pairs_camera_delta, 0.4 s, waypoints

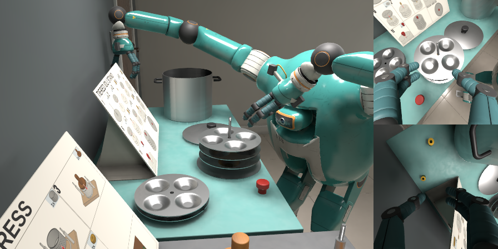R -246 -202 1299, 11 97 22, 94 -3 -35, 39, tips 0 -29 146, 12 27 146, -12 27 146. L 196 -20 869, -53 55 65, 69 -17 71, 64, tips 0 41 146, 12 -40 147, -12 -40 147. Base. Camera 1356, -2 -93 -36

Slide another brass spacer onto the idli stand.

R: position x=-21 y=+50 z=+19 rotation rx=+7.2 ry=+33.4 rz=+11.0 grip=+1 thumb thumb_x=+0 thumb_y=+0 thumb_z=-1 index index_x=+0 index_y=+0 index_z=+0 middle middle_x=+0 middle_y=+0 middle_z=+0 | L: position x=+0 y=+0 z=+0 grip=+1 thumb thumb_x=+0 thumb_y=+1 thumb_z=+0 index index_x=+0 index_y=+0 index_z=+0 middle middle_x=+0 middle_y=-1 middle_z=+0 | base forward=+0 left=+0 turn_left=+0.0
